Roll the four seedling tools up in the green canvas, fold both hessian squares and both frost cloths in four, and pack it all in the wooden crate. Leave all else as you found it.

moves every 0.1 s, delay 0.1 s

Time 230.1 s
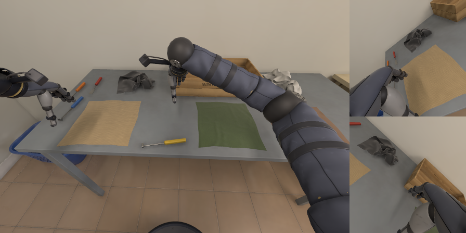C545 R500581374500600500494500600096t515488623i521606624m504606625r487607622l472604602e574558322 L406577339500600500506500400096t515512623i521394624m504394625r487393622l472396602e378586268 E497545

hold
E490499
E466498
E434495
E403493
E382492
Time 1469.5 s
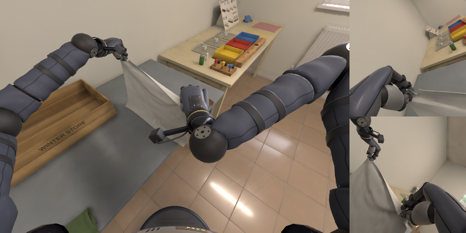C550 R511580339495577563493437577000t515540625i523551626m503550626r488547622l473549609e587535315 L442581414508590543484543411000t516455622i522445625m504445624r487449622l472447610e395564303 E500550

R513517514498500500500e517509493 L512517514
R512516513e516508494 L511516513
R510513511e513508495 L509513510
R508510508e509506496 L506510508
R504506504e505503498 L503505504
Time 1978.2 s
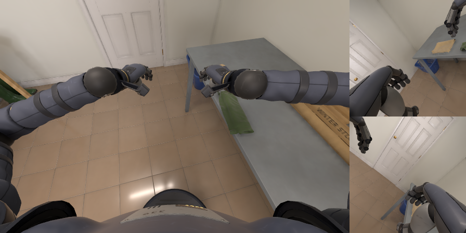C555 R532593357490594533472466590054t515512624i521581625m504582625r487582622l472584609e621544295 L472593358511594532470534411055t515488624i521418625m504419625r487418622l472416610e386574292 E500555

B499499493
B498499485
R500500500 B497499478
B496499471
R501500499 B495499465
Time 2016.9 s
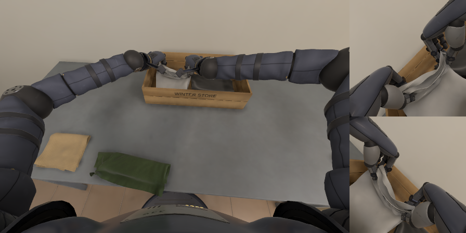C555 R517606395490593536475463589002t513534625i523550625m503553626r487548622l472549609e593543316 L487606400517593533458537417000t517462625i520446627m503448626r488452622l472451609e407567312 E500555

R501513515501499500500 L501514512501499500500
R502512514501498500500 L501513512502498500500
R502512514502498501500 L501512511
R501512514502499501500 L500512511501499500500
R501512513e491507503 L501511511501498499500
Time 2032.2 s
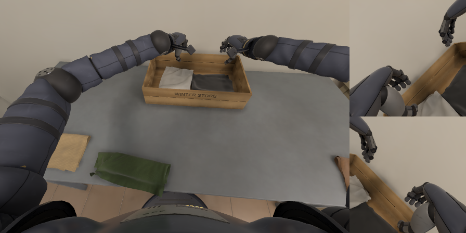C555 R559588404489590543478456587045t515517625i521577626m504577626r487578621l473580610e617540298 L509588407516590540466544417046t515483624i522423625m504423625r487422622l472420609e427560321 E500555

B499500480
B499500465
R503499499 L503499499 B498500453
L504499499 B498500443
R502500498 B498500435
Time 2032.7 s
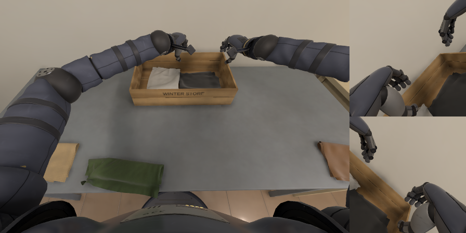C555 R560588404489590543479456587045t515517625i521577626m504577626r487578621l473580610e617540298 L509588407517590540466544417046t515483624i522423625m504423625r487422622l472420609e427560321 E500555

B497500430
L500500500 B497500428
B497500428
B497500432
B498500438
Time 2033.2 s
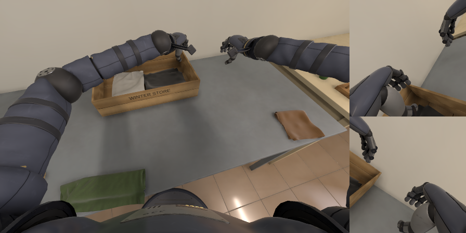C555 R560588404489590543479456587045t515517625i521577626m504577626r487578621l473580610e615540301 L510588407516590540466544417046t515483624i522423625m504423625r487422622l472420609e424560319 E500555

B498500447
B498500458
R498499500 L498500500 B499500471
B500500484
R497500502 L497500500
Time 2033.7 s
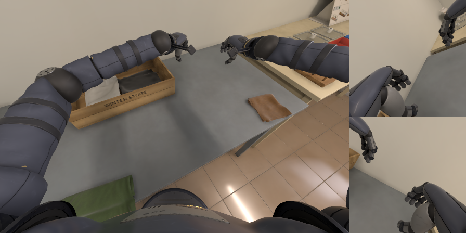C555 R559588404489590543479456587045t515517625i521577626m504577626r487578621l473580610e617540298 L509588407516590540466544417046t515483624i522423625m504423625r487422622l472420609e427560321 E500555

L497500500
hold
hold
hold
hold
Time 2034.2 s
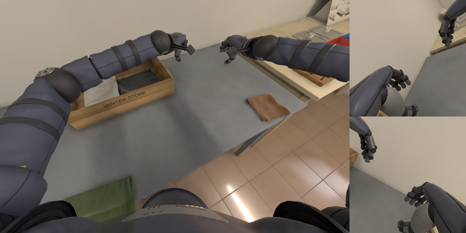C555 R559588404489590543479456587045t515517625i521577626m504577626r487578621l473580610e617540299 L509588407516590540466544417046t515483624i522423625m504423625r487422622l472420609e426560321 E500555

hold
hold
Lt516492501i500489500m500496501r500499500
Lt540474494i502467495m500479503r499488501l499496499
Lt551452478i504447482m500456498r498466497l496488497
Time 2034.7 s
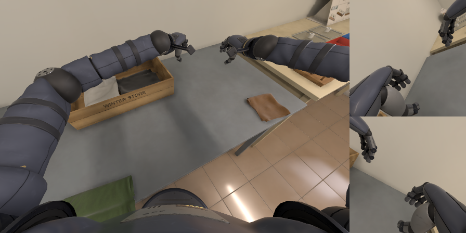C555 R559588404489590543479456587045t515517625i521577626m504577626r487578621l473580610e617540299 L509588407516590540466544417048t535475625i522408625m504415627r487419622l472419609e426560321 E500555

Lt535438462i504454477m500442484r497449487l491471488
Lt499437455i503475483m500455480r496451477l490466481
Lt485459470i501489491l493474482
Lt489485490i501494494m501490491r499492494l498492493
Lt497501502i497507507m500501501r500503502l500499498
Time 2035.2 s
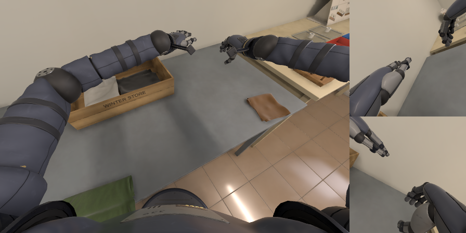C555 R559588404489590543479456587045t515517625i521577626m504577626r487578621l473580610e617540298 L509588407516590540466544417027t560398575i526359600m504353608r482359601l461381589e426560321 E500555

Lt497515511i491537524m499537517r501523514l501508507
Lt489528513i491568525m500586506r504572511l505538515
Lt477539506i496575511m502591468r507592475l513571496
Lt470541495i499547500m503557450r506567450l515566464
Lt476530492m502518465r503524456l504536459
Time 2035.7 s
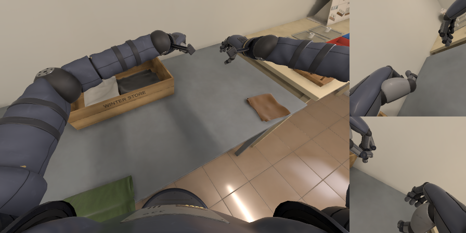C555 R559588404489590543479456587045t515517625i521577626m504577626r487578621l473580610e617540298 L509588407516590540466544417000t536439586i517445627m506453587r489458586l472455586e426560321 E500555

Lt487516495i500504499l504507477
Li500503499m500501497r500500495l503500494
L498500500t497502499i501505499r500500498l502499496
L489500502499497499500m500500499
L478500504498494498500i500502499
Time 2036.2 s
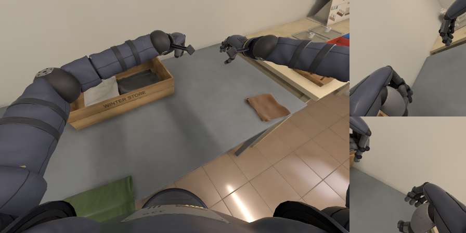C555 R559588404489590543479456587045t515517625i521577626m504577626r487578621l473580610e617540298 L508588407516590540466543416000t522455581i517451625m506457575r490460566l478462561e426560320 E500555

L466500507498491497500
L459501510497489496500
L458502511496488496500e482498494
L461503511496489496500i500498501
L467503512496491495500
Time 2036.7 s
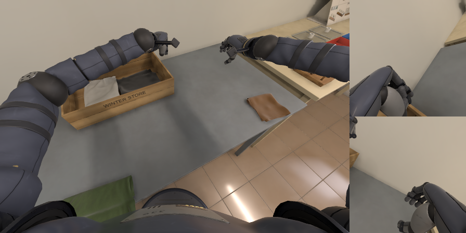C555 R559588404489590543478456587045t515517625i521577626m504577626r487578621l473580610e617540298 L486589413515591538488540409000t521456580i518454624m506457575r490460566l478461560e416561317 E500555

L471505513497492495500
L473512515497493495500
L474520516496493494500
L478527515496494493500
L483532512497496494500
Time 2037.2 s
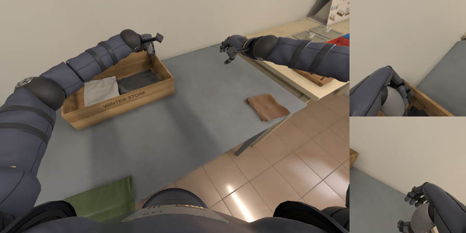C555 R559588404489590543479456587045t515517625i521577626m504577626r487578621l473580610e617540298 L472598420521592533505533406000t521456580i518452625m506457575r490460566l478461560e415565316 E500555

L489530508498497496500
L495526505498497497500e505508499
L498524503
L499523502499498499500
L500521502
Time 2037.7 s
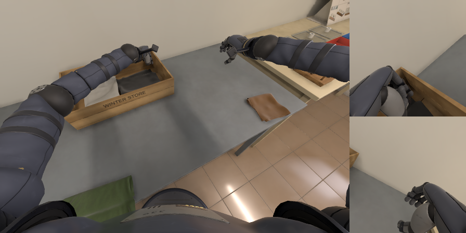C555 R559588404489590543479456587045t515517625i521577626m504577626r487578621l473580610e617540299 L468613423524592531511529405000t521456580i518452625m506457575r490460566l478461560e418571316 E500555

L501518502499499500500
L502514501
L501509501499500500500
L500505500
hold
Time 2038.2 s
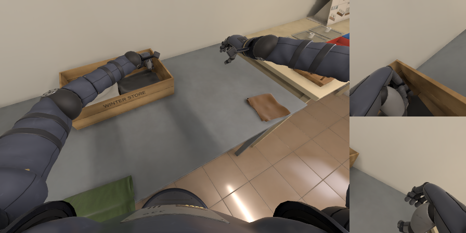C555 R559588404489590543479456587045t515517625i521577626m504577626r487578621l473580610e617540298 L469620424524592529512527405000t521456580i518452625m506457575r490460566l478461560e421573316 E500555

hold
hold
L500503502
L501507504501500500500
L502511505
L501513506501500500500
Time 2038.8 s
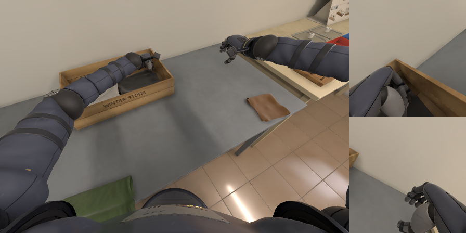C555 R559588404489590543479456587045t515517625i521577626m504577626r487578621l473580610e617540299 L469622425524592530512528405000t521456580i518452625m506457575r490460566l478461560e424575316 E500555

L501512505
L501510503501499500500
L501508501
L500508500501500500500
L499507500
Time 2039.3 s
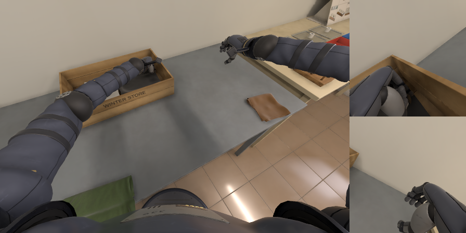C555 R559588404489590543479456587045t515517625i521577626m504577626r487578621l473580610e617540298 L470628427524592531512529405000t521456580i518452625m506457575r490460566l478461560e428577316 E500555

L500506500501500500500
L500504500
L500503500
L500501500501500500500
L500501500
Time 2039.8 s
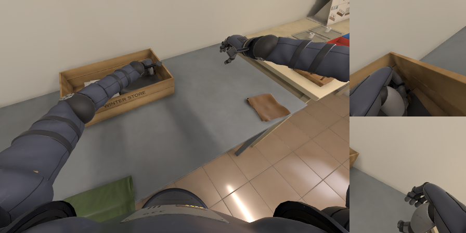C555 R559588404489590543479456587045t515517625i521577626m504577626r487578621l473580610e617540298 L470631427524591532512530405000t521456580i518452625m506457575r490460566l478461560e429578316 E500555

hold
hold
hold
L500502500
L500503500
hold
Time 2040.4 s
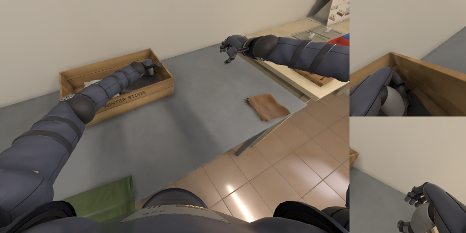C555 R559588404489590543479456587045t515517625i521577626m504577626r487578621l473580610e617540299 L470631427524591533512531406000t521456580i518453624m506457575r490460566l478461560e429579316 E500555

L500502499i499499500
hold
hold
L499502501i499498501
L498502503501500501500
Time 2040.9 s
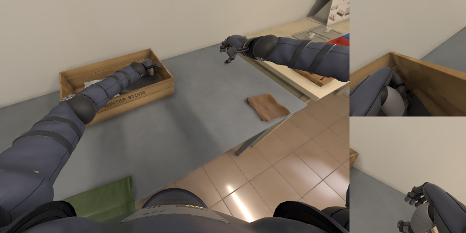C555 R559588404489590543479456587045t515517625i521577626m504577626r487578621l473580610e617540299 L470631427524591533512531406000t521456580i517453624m506457575r490460566l478461560e429579316 E500555

L497502505502500501500
L496502506502500500500
L495502506502500500500
L495502506502500501500
L495502506502500501500i499498501
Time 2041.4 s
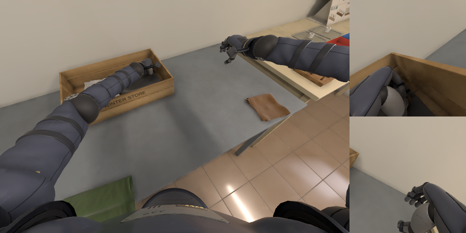C555 R559588404489590543479456587045t515517625i521577626m504577626r487578621l473580610e617540299 L468631431524590537511535407000t521456580i517453624m506457575r490460566l478461560e432579317 E500555

L495502506502500500500
L495502507502499500500i499498501
L496502507503499501500
L496502506
L496502505502500500500
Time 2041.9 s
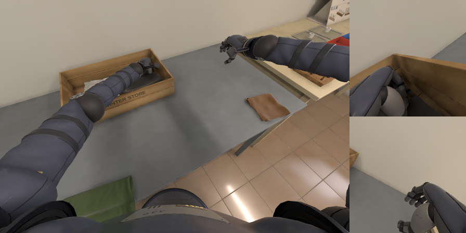C555 R559588404489590543479456587045t515517625i521577626m504577626r487578621l473580610e617540299 L466631434523588541512539409000t521456580i517452624m506457575r490460566l478461560e436578318 E500555

L497502504
L497502503501500501500
hold
L499501501
hold
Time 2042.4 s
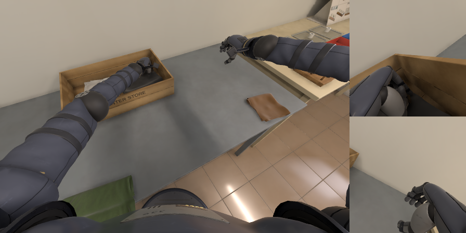C555 R559588404489590543479456587045t515517625i521577626m504577626r487578621l473580610e617540299 L465631435523588542511541409000t521456580i517451625m506457575r490460566l478461560e439577318 E500555

hold
L499500500
L500497500
L500493500
L500488499500499501500i500501500
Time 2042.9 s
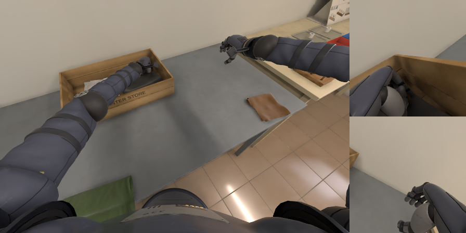C555 R559588404489590543479456587045t515517625i521577626m504577626r487578621l473580610e617540298 L465630435522588542511541409000t521456580i517450625m506457575r490460566l478461560e438577318 E500555

L499484497
L499482494499499502500e478494499
L496478489499499503500i500501500e470493497
L495474484499498504500e466492494
L493471479498498504500
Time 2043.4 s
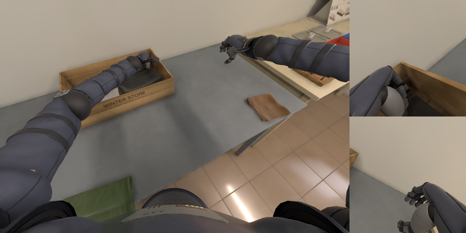C555 R559588404489590543479456587045t515517625i521577626m504577626r487578621l473580610e617540298 L464620431518589542512540409000t521456580i517452625m506457575r490460566l478461560e427575317 E500555

L492469476497498505500
L493470475497498505500
L495472474496499505500
L497473471496500506500
L499474469496500506500
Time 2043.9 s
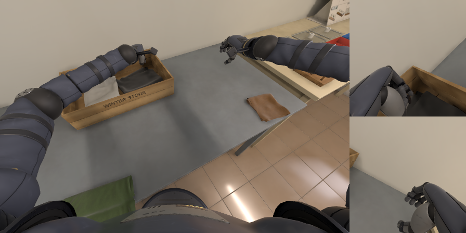C555 R559588404489590543478456587045t515517625i521577626m504577626r487578621l473580610e617540298 L460603416506592538511537408000t521456580i517452625m506457575r490460566l478461560e408568312 E500555

L500477469495500506500e484485495
L501479471495500505500e488485497
L501484477496500504500e491489497
L501490483497500503500e495491499
L501495491
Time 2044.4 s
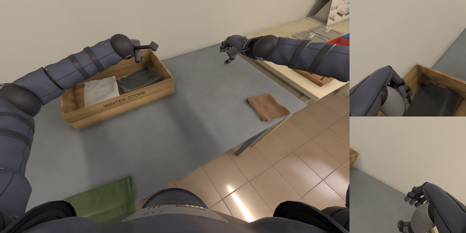C555 R559588404489590543479456587045t515517625i521577626m504577626r487578621l473580610e617540299 L459593403498595532509532406000t521456580i517452625m506457575r490460566l478461560e402563310 E500555

hold
L500500500499500500500
hold
hold
Lt500500508i499492503
Lt498508529i497473504
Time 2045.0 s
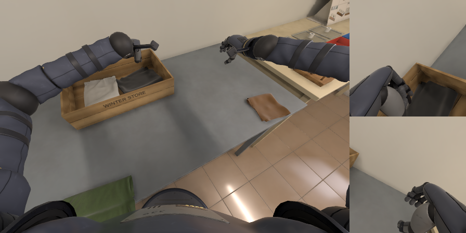C555 R559588404489590543479456587045t515517625i521577626m504577626r487578621l473580610e617540298 L460592401498595531509531405000t521456581i517452625m506457575r490460566l478461560e401561310 E500555

Lt496533542i498455502
Lt495551532i499454497
Lt497544513i501467495l501500500
Lt499526499
hold
